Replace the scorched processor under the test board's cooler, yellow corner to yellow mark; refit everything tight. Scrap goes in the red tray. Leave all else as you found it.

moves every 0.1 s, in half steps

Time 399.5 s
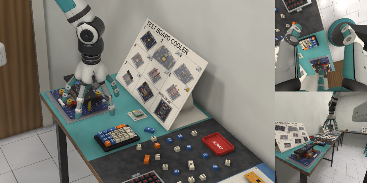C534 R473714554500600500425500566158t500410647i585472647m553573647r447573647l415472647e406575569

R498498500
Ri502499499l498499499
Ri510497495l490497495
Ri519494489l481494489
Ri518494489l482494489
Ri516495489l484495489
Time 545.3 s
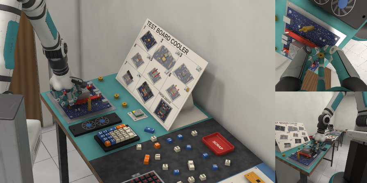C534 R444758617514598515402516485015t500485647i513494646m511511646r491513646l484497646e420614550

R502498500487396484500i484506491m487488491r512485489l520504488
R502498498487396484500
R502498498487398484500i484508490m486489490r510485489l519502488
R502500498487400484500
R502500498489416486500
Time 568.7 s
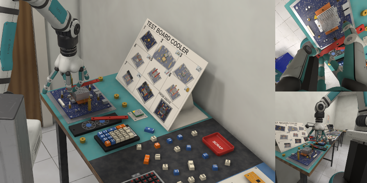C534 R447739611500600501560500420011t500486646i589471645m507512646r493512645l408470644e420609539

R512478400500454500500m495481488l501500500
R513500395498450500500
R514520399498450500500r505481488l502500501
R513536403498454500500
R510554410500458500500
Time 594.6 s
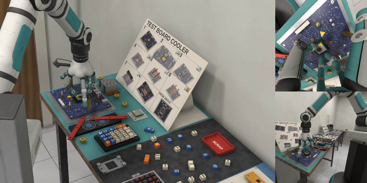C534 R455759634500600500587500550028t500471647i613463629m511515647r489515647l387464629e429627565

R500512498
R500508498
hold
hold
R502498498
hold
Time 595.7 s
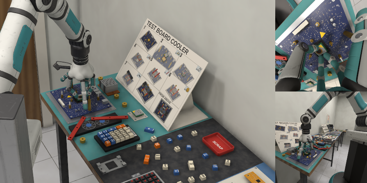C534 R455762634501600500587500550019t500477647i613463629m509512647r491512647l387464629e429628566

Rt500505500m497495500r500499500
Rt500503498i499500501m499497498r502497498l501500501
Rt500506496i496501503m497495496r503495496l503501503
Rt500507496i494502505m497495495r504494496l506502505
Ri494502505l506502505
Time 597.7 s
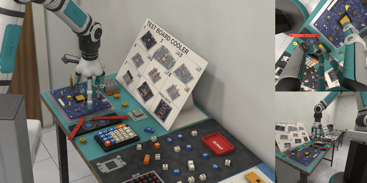C534 R467737603501600501594499534017t500477647i590471645m507511646r493511647l410471645e426608536

R557480402498520498500
R564482407500520498500
R570484412500522498500
R577488417498522500500
R582490424498522500500
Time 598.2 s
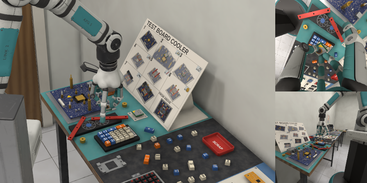C534 R487733576501600501599499513017t500477647i590471645m507511646r493511647l410471645e427605525

R590492430500524498500
R595494437500524498500
R602496448500524498500
R606500458500524498500
R608502468500524498500
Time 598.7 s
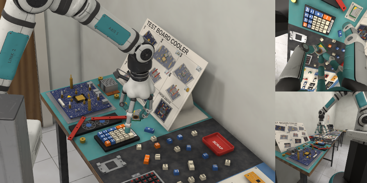C534 R514732562502600501600499491017t500477647i590471645m507511646r493511647l410471645e438608523

R609504475500522498500
R612506487500522498500
R611508495502522498500
R609510502502520498500
R608512508500520498500
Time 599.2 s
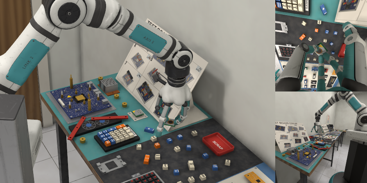C534 R544735560502600501596498472017t500477647i590471645m507511646r493511647l410471645e458620526

R609516514500520498500
R606520521502518498500
R604524528502516498500
R600526528502516498500
R587532527502514498500
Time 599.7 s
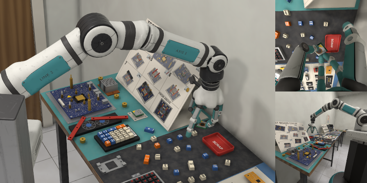C534 R572741567502600501590499456017t500477647i590471645m507511646r493511647l410471645e478643532

R575536525501512496500
R558542523501510496500
R536552515
R518554507
R504540501
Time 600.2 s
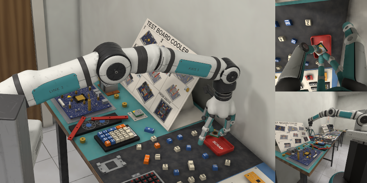C534 R583755571503600501587498451017t500477647i590471645m507511646r493511647l410471645e488667536

R500522500
R498508498500502500500
hold
hold
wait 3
R496496499
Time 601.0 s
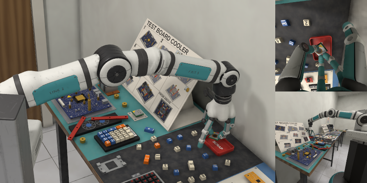C534 R583757571503600501587498451017t500477647i590471645m507511646r493511647l410471645e488669536

hold
hold
hold
R496508501
R496518503500498500500
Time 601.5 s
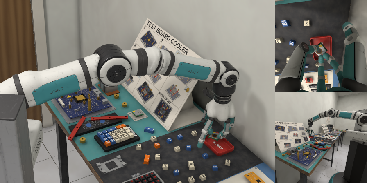C534 R583757571503600501587498451017t500477647i590471645m507511646r493511647l410471645e488669536

R496528501
R498532498
R498528498
R500516498502500498500
R498506498
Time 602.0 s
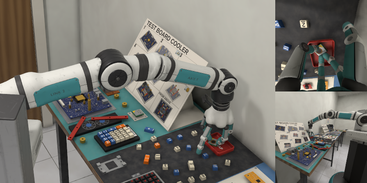C534 R583765572504600502587498451017t500477647i590471645m507511646r493511647l410471645e489673536

hold
hold
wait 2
R498500498
hold
hold
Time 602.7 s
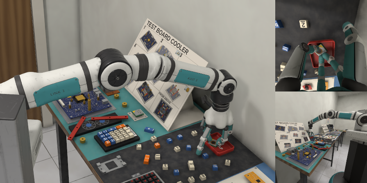C534 R583765571504600502587497451016t500477647i590471645m507510646r493512647l410471645e489673536

hold
Rt500505497i501499499m499500500r502495497l499499499
Rt500501499i511496494m504506502r497501499l490496494
Rt500497500i517495490m509513503r493507500l484495490
Rt500495501i516495489m510514503r492509500l483495489
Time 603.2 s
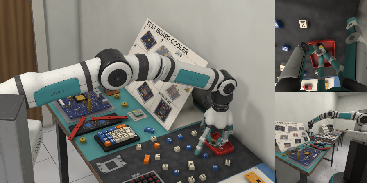C534 R583765571504600502587497451024t500477646i602467638m511514646r489515646l399467638e489673536

R498496498t500494501i512496491m507510501r493508500l485496489
R498494498t500495500i508497493r496505500l491497493
R498482498t500499500
R496468499500498500500
R488462492500492500500i503499497
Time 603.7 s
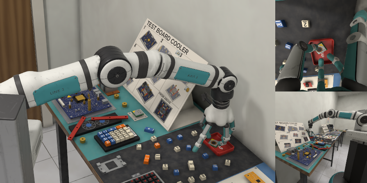C534 R583761571504600502588497452038t500473647i610464632m516521646r484522647l387463629e488670536

R476464484500482500500
R455470470498464500500
R437474462498450500500
R421478455498436500500
R410482451496422501500i501500499
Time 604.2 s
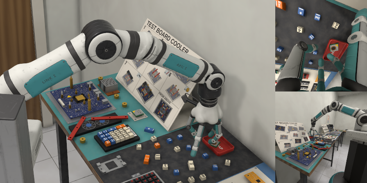C534 R568755562504600502600496494038t500473647i612463630m516521646r484522647l387463629e481648532

R402484453496412501500
R400486459496404501500
R401488467496400501500
R403492477496396501500
R410492488496396501500
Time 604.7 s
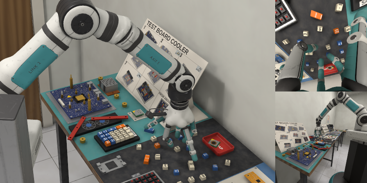C534 R542752554503600502566497575038t500473647i611464631m516522646r484522647l387463629e466627527

R416492499496396501500
R423494512496396501500
R429496523496396501500
R436496534496396503500
R441498543498396502500
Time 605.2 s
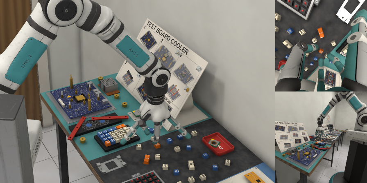C534 R523751559502600501476500597038t500473647i611464631m516522646r484522647l387463629e456619527

R448500556498396500500
R455500567498396500500
R459500578498396502500
R465502587500396502500
R473506597500400500500
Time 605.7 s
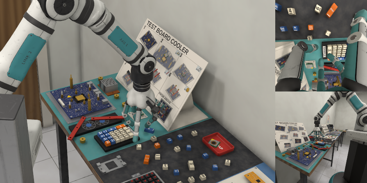C534 R513751577501600500410501544038t500473647i611464631m516522646r484522647l387463629e451619536

R480506602500404500500
R487508603500410502500
R492510602500416502500
R494514589500430500500
R497516572502446500500
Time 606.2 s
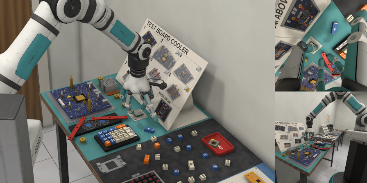C534 R510755604500600499406500467038t500473647i611464631m516522646r484522647l387463629e453627550

R500514547502464500500
R499512527502480500500
R498508511
hold
R500498498
hold
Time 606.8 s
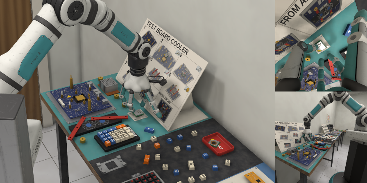C534 R510758611500600500413500450038t500473647i611464631m516522646r484522647l387463629e454632554

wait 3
R500496498
hold
hold
R500498498
hold
Rt500499500m496494501r504494501
hold
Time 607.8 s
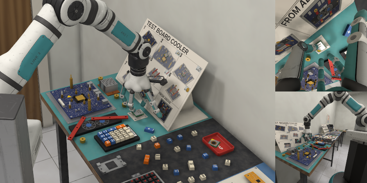C534 R510758611500600500413500451038t500473647i611464631m516521646r484522647l387463629e454632554

Rm495494500r505493500
Rt500499500r503496499
hold
hold
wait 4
R498510498500498500500
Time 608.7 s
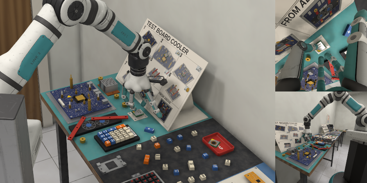C534 R510758611500600500413500451028t500471647i611464631m511515647r489515647l387463629e454632554

R496522499500496500500
R496524499
R498518498
R500512498
R500508498
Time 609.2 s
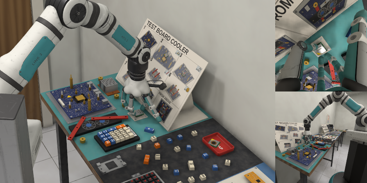C534 R510763612500600500414500449028t500471647i611464631m511515647r489515647l387463629e456634556

hold
hold
hold
Rt500504500m498497500r503497500
Rt500505500m497496500r503495500
Rt500505500m497495500r503495500
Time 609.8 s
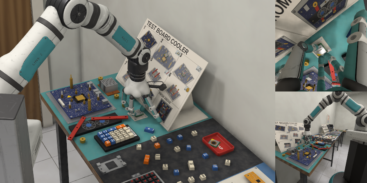C534 R510764611500600500414500449022t500474647i611464631m509513647r491513647l387463629e456635556

Rt500506500m497495500r504495500
Rt500505500m499499499r501498499
Rt500501499m498498498r502497498
Rt500504497i500500499m497495496r503495496l501500501
Rt500507496i497501503m496493496r505493496l505502504
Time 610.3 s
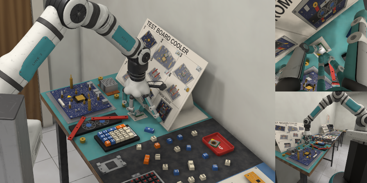C534 R510764611500600500414500449017t500477647i611464631m507511647r493511647l387463629e456635556

Ri494502505l507502507
Ri494502505
Ri494502505l506502505
Ri494502504l506502505
Ri496501503l506502504
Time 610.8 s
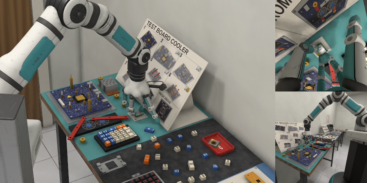C534 R510764611500600500414500449017t500477647i602467639m507511647r493511647l397466637e456635556

R498492498l506502504
R498482498
R485468505l506502503
R460460512
R431460522l505502503
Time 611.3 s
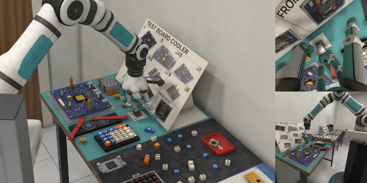C534 R506758613500600500414500449017t500476647i600467640m507511647r494511647l406469643e452631555

R408466531l505502502
R395474536
R391482537
R393488534
R393494534
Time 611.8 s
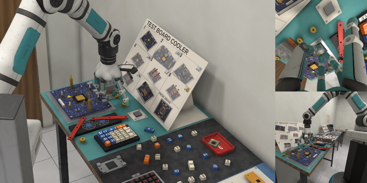C534 R480752622501600500414500449017t500476647i600467640m507511647r494511647l411471645e438624556

R393500536
R393508536
R406516532
R429524523
R456526513
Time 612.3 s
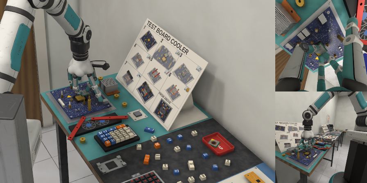C534 R454756631501600500414500449017t500476647i600467640m507511647r494511647l411471645e428624561

R479522506
R494514501
R500506498
hold
hold
